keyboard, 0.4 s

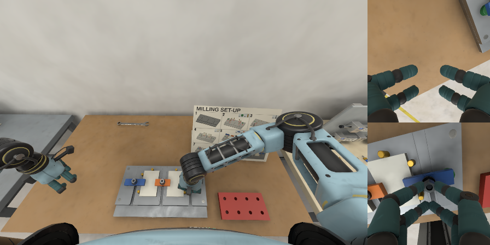R 27 585 133, 0 100 0, 98 0 -21, 11, tips 19 -13 131, 19 15 131, -19 6 127, -19 -5 127. L -449 508 143, -1 100 0, 82 1 -58, 29, tips 19 23 109, 19 -23 109, -19 -23 109, -19 23 109. Base. Head 0 50. Camera 669, 0 76 65, 100 0 0

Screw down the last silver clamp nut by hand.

R> a10 w11 e47 x11 thumb 0 2 0 index 0 -3 0 middle 0 -2 0 ring 0 2 0
